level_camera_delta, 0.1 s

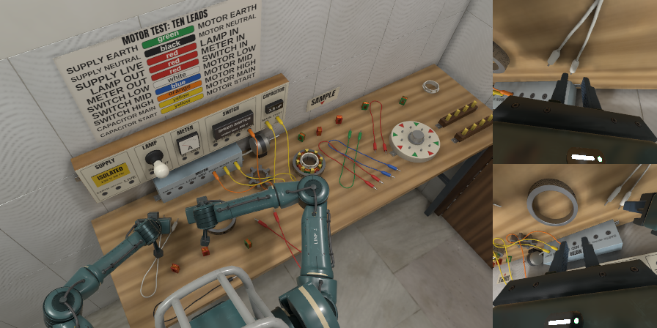R -149 1139 599, -14 82 56, -96 1 -26, 26. L -316 1242 601, -4 81 58, -100 -2 -5, 26. Base. Camera 1288, -1 83 56, 100 1 0

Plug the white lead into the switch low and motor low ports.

R500500500 L501504498500502500500 B500500500
